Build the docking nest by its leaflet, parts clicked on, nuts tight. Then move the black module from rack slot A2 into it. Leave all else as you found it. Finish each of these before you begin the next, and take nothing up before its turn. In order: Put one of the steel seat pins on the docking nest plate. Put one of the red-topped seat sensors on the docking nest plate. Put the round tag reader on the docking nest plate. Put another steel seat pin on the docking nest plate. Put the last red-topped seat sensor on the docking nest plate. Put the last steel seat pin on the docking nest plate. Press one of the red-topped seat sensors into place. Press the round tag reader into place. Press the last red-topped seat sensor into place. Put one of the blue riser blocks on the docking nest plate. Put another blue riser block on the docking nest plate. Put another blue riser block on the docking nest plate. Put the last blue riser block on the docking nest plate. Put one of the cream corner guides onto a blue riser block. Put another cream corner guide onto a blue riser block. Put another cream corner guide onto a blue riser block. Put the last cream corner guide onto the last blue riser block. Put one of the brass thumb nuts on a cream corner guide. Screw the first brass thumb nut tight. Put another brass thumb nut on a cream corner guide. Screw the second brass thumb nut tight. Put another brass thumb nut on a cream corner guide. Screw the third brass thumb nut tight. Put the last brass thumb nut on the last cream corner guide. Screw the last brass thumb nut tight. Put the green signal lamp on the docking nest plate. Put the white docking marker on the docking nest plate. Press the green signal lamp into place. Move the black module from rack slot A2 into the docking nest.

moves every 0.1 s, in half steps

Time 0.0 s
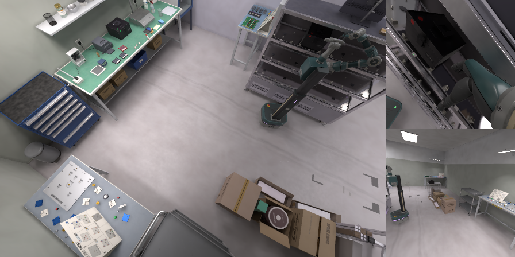C566 R915808661501600500515500599096t515488623i521606624m504606625r487607622l472604602e959792577

R497500500
B498500500
B491500500
B482500500
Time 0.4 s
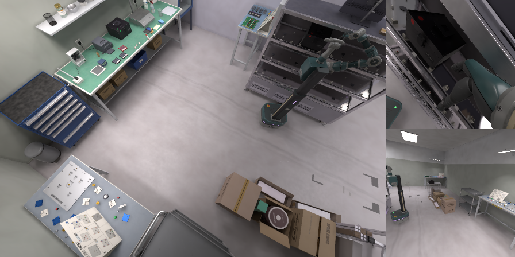C566 R915808661500600500515500599096t515488623i521606624m504606625r487607622l472604602e959792576

B472500500
B464500500
B456500500
B449500500
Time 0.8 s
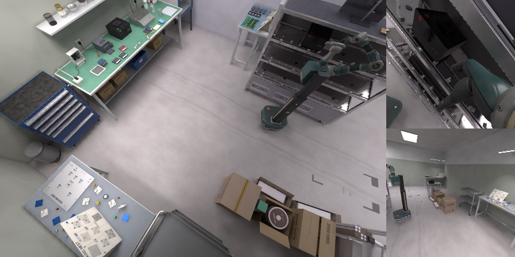C566 R913808646500600500515500599096t515488623i521606624m504606625r487607622l472604602e957792562

B444500500
B440500500
B437500500
B435500500
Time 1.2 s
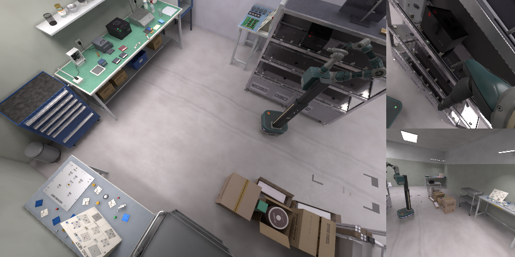C566 R909808623500600500515500599096t515488623i521606624m504606625r487607622l472604602e953792539

B435500500
B437500500
B440500500
B444500500
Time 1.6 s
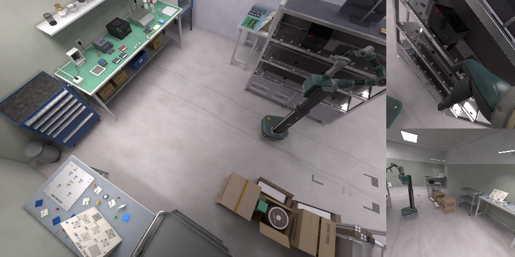C566 R906808597500600500515500599096t515488623i521606624m504606625r487607622l472604602e949792513

B448500500
B455500500
B462500500
B471500500
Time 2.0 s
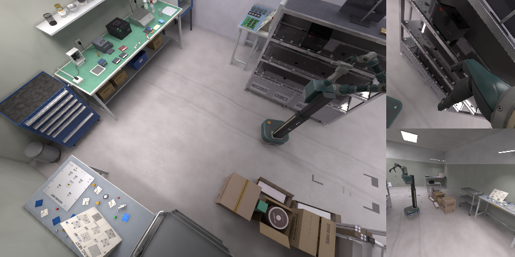C566 R902808576500600500515500599096t515488623i521606624m504606625r487607622l472604602e947792495

B479500500
B489500500
B497502501
B501506504
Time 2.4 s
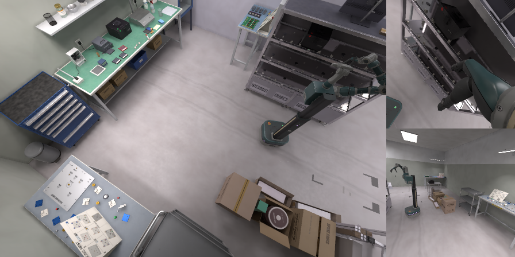C566 R902808573500600500515500599096t515488623i521606624m504606625r487607622l472604602e946792489

B502513510
B501520516
B501528521
B501534525
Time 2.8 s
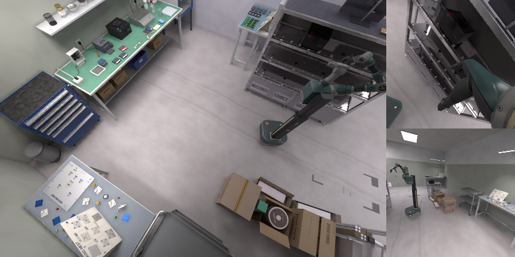C566 R890808578500600500510500599096t515488623i521606624m504606625r487607622l472604602e939791495

B502541530
B502546535
B502552540
B502557544
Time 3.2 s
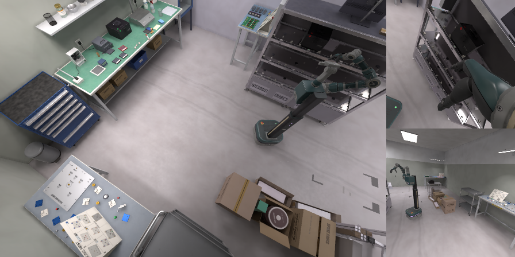C566 R864808586500600500500500600096t515488623i521606624m504606625r487607622l472604602e922791507

B502562547
B502566550
B502570553
B502573556
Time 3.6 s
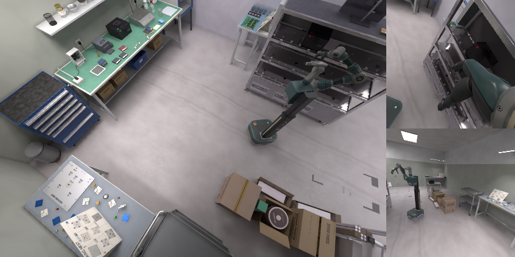C566 R826808592500600500486500599096t515488623i521606624m504606625r487607622l472604602e896791522

B502575558
B502576559
B502578559
B502579560
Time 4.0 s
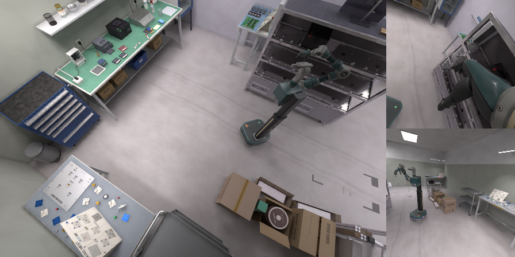C566 R782808593500600500469500595096t515488623i521606624m504606625r487607622l472604602e863791536

B502579560
B501577559
B501576558
B502573556
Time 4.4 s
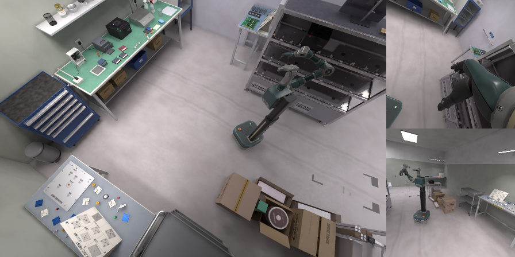C566 R743808587500600500456500590096t515488623i521606624m504606625r487607622l472604602e827792543

B502571554
B502567551
B502564549
B503559546
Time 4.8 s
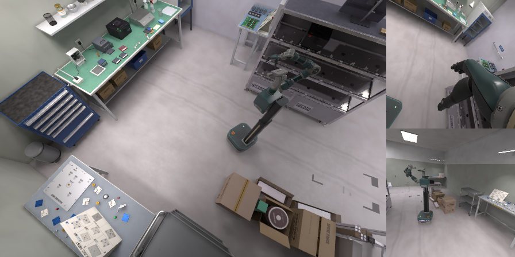C566 R705808576500600500443500582096t515488623i521606624m504606625r487607622l472604602e795792545

B502554542
B502549537
B502543532
B502537528
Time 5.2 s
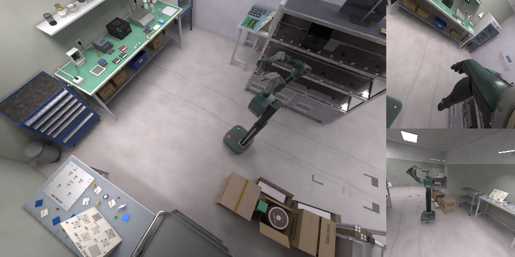C566 R679808564500600500435500576096t515488623i521606624m504606625r487607622l472604602e771792543

B502530523
B502523518
B501516512
B500509507
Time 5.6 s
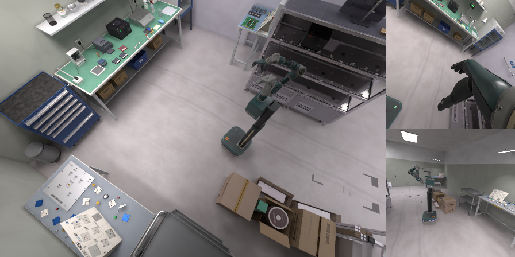C566 R665808557500600500430500572096t515488623i521606624m504606625r487607622l472604602e760792541

B501504503
B505503504
B510506509
B516511515
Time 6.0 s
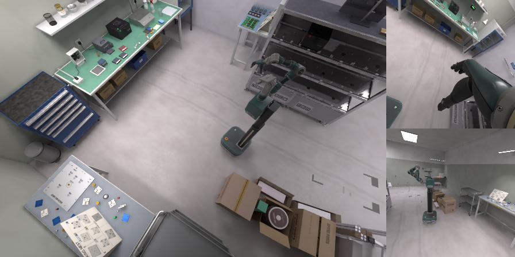C566 R664808557500600500429499571096t515488623i521606624m504606625r487607622l472604602e756792542

B522515521
B528519526
B534523531
B538526535
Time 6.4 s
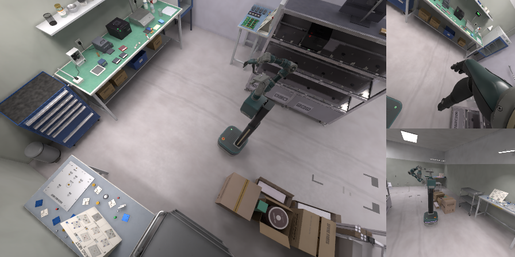C566 R641808558500600501424500565096t515488623i521606624m504606625r487607622l472604602e738791549

B542529540
B546532544
B550536547
B554538550
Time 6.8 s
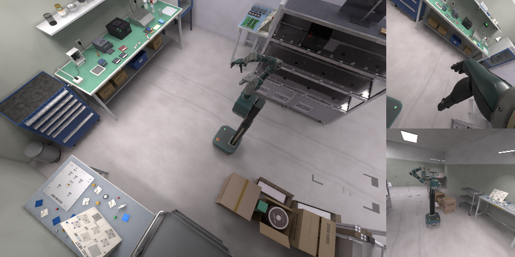C566 R607808556500600500416500555096t515488623i521606624m504606625r487607622l472604602e706791560

B556540553
B559542556
B561544558
B562545560
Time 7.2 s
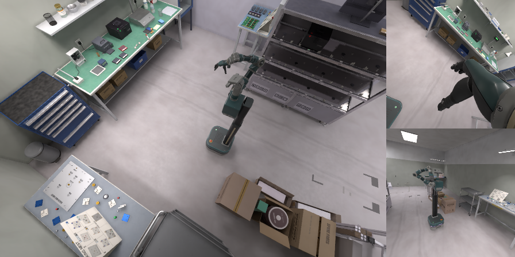C566 R565808548500600500409500541096t515488623i521606624m504606625r487607622l472604602e664791567

B563546561
B564546561
B564546560
B563546560
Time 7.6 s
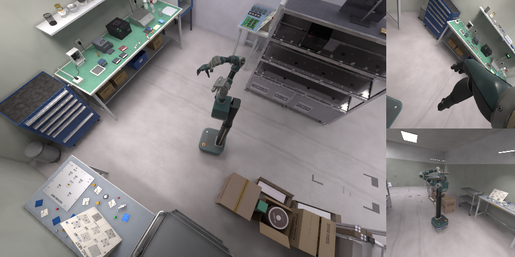C566 R527808534500600500404500527096t515488623i521606624m504606625r487607622l472604602e616791567

B562545559
B560544558
B558542555
B556540553
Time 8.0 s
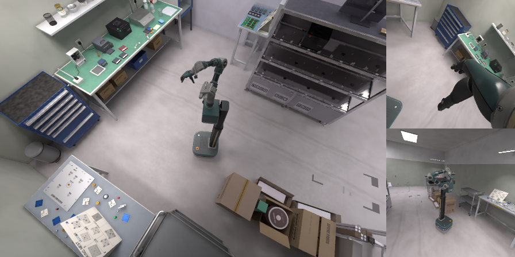C566 R484808510500600500400500509096t515488623i521606624m504606625r487607622l472604602e571791560

B553537550
B549535547
B545532543
R505498497 B542528539
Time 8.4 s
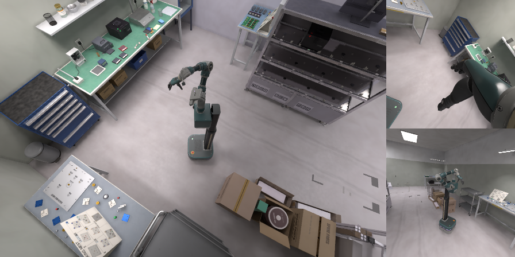C566 R457808488500600500400500496096t515488623i521606624m504606625r487607622l472604602e535792549

B537525534
B532521530
B526518525
B521514520
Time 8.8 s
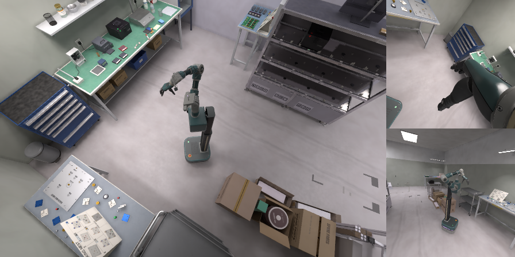C566 R442808473500600500401500488096t515488623i521606624m504606625r487607622l472604602e513792539

B515510514
B510506508
B504502504
B504499503
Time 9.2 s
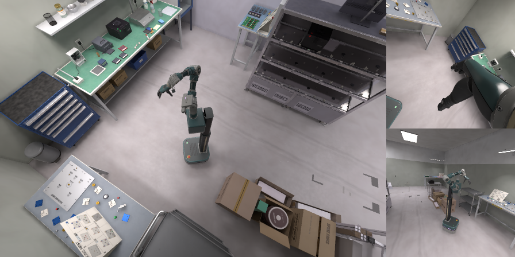C566 R438808469500600500401500486096t515488623i521606624m504606625r487607622l472604602e506792535

B507497506
B514495511
B520493516
B526491521
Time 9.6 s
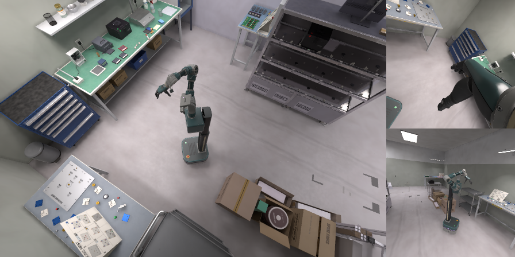C566 R431808467500600500402500482096t515488623i521606624m504606625r487607622l472604602e498792536

B532490526
B537488530
B541486533
B545485537
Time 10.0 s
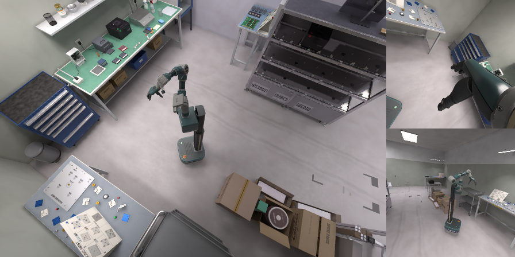C566 R412808463500600500403500474096t515488623i521606624m504606625r487607622l472604602e475792536

B549484540
B554483544
B557482546
B560481549
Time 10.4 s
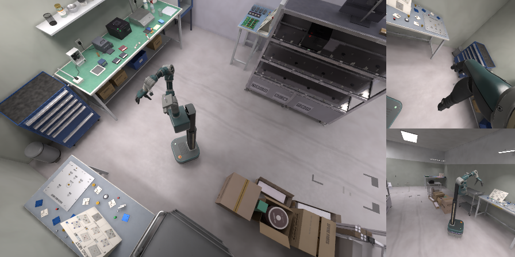C566 R386808453500600500407500462096t515488623i521606624m504606625r487607622l472604602e440792534

B563480551
B565480553
B567479554
B568479555
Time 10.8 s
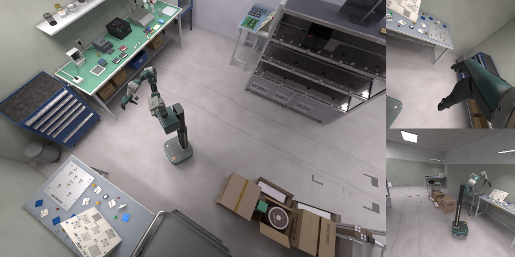C566 R356808437500600500414500449096t515488623i521606624m504606625r487607622l472604602e399792525

B569478556
B569479556
B569479556
B568479555
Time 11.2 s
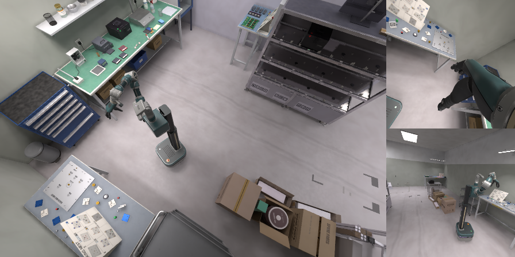C566 R328808415500600500423500436096t515488623i521606624m504606625r487607622l472604602e356791509

B567479554
B565480552
B562481551
B559481549
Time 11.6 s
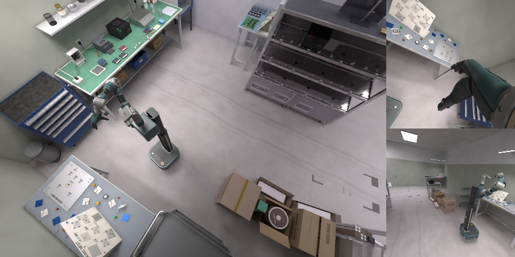C566 R305808391500600500434500425096t515488623i521606624m504606625r487607622l472604602e319791488

B556482546
B553483542
B549484539
B545485537
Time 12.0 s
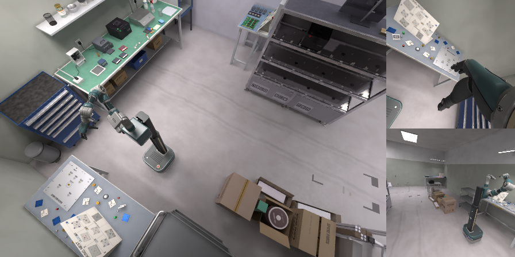C566 R291808372500600500442500419096t515488623i521606624m504606625r487607622l472604602e290791466

B540486533
B535488529
B530490524
B525492520
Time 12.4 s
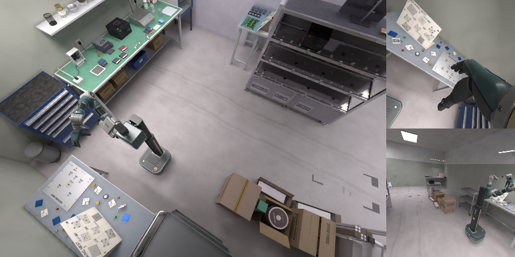C566 R280808354500600500450500414096t515488623i521606624m504606625r487607622l472604602e272791450

B519493515
B513495511
B507497506
hold
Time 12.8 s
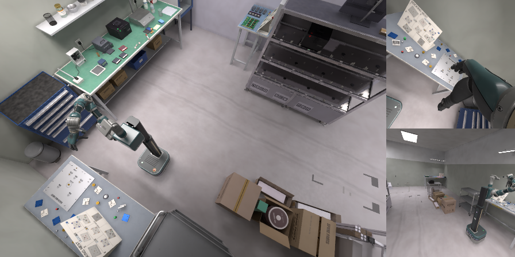C566 R277808348500600500452500412096t515488623i521606624m504606625r487607622l472604602e266792443

hold
hold
hold
hold
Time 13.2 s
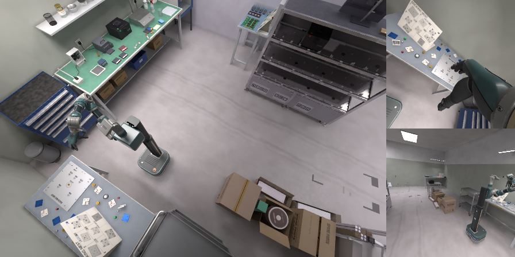C566 R278808349500600500452500412096t515488623i521606624m504606625r487607622l472604602e266792443

B502500500
B508499500
B518498499
B529497498
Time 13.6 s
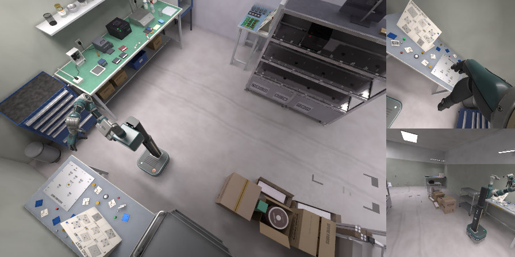C566 R276807347499600500452499412096t515488623i521606624m504606625r487607622l472604602e264792441

B539496497
B547495497
B553494497
B557493497
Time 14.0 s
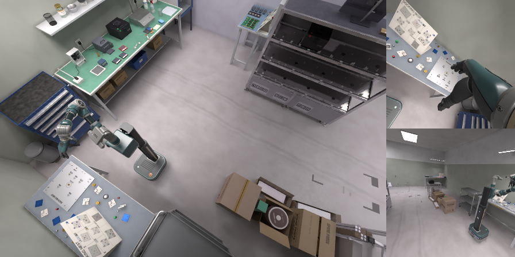C566 R264808330500600500451500413096t515488623i521606624m504606625r487607622l472604602e254792426

B560493497
B561493496
B561493496
B558494496
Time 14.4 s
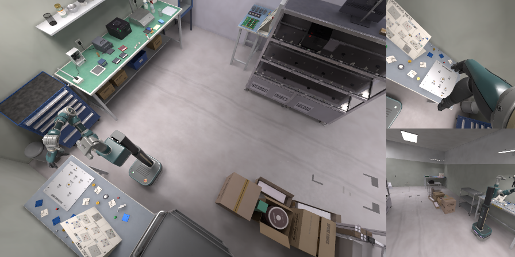C566 R250808313500600500450500413096t515488623i521606624m504606625r487607622l472604602e240792407

B553494497
B546495497
B539496498
B530497498
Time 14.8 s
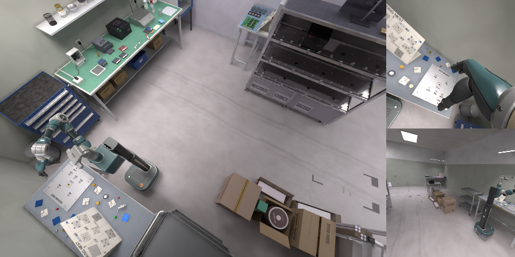C566 R237808296500600500449500414096t515488623i521606624m504606625r487607622l472604602e229792392

B520498499
B509499499
hold
hold
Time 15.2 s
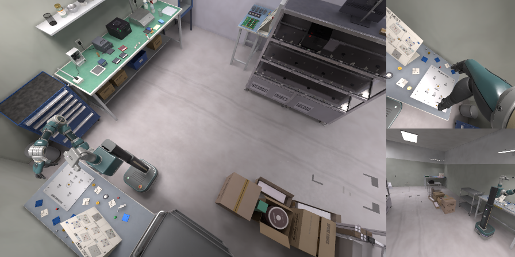C566 R236808294500600500449500414096t515488623i521606624m504606625r487607622l472604602e226792388

hold
hold
hold
hold
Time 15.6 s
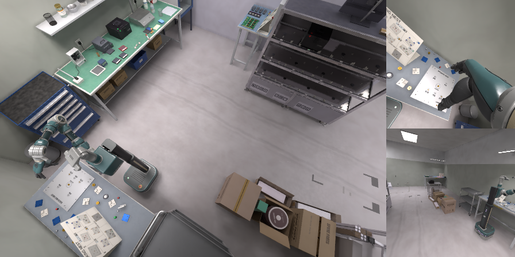C566 R235808294500600500449500414096t515488623i521606624m504606625r487607622l472604602e226792388

hold
hold
hold
R500498500499500499500
R493496502497502497500
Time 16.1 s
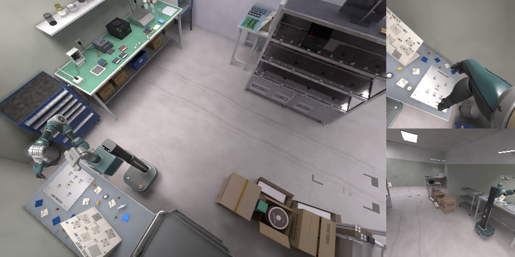C566 R235808294500600499449500414096t515488623i521606624m504606625r487607622l472604602e226792388

R483492504494502495500e489520512
R475490507491504489500e487528515
R467488510488504486500e481538518
R458488511485504484500e478546518
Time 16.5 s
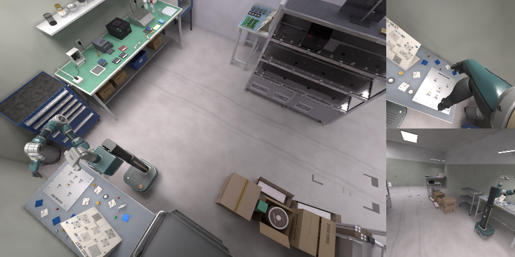C566 R229806296508599492447498415096t515488623i521606624m504606625r487607622l472604602e224797391

R450490511485504481500e474552517
R443492513482506478500e470560516
R435496512482504475500e465568515
R431502508480502474500e462574509
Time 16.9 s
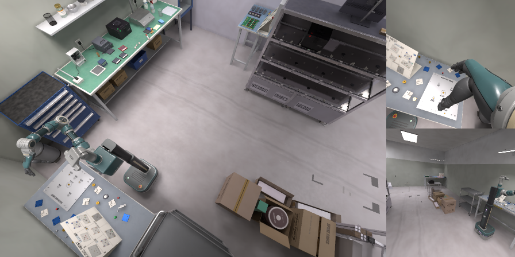C566 R219804298521596481444496417096t515488623i521606624m504606625r487607622l472604602e218808394

R427510504480502471500e459578501
R425518497480500471500e456580492
R426526487481498470500e454580483
R428534476483496471500e452576470
